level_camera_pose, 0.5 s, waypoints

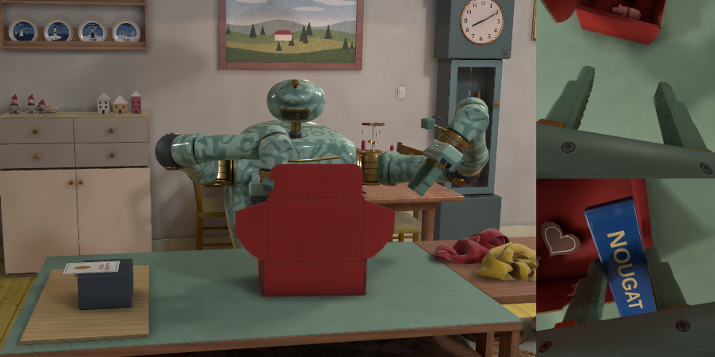R 13 416 1568, -1 100 -1, -99 -1 -11, 36. L 358 311 1607, -59 81 -6, -8 2 100, 56. Base. Camera 545, 0 18 98, 100 -1 0
R503604642499600499401499489036 L590578652441581494492502600056 B500500500

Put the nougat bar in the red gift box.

R510608642499600499400499492035
